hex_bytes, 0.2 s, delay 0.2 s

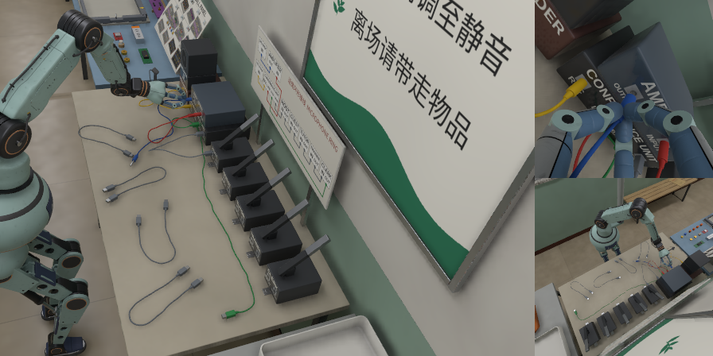R -172 1251 1724, 85 40 34, 50 -45 -74, 3, tips 0 -10 146, 7 4 145, -10 6 147. Base. Camera 1358, 9 69 72, 99 -13 0

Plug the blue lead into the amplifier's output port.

80A807807800800800FC180080080080080080080D7F97FA800800800
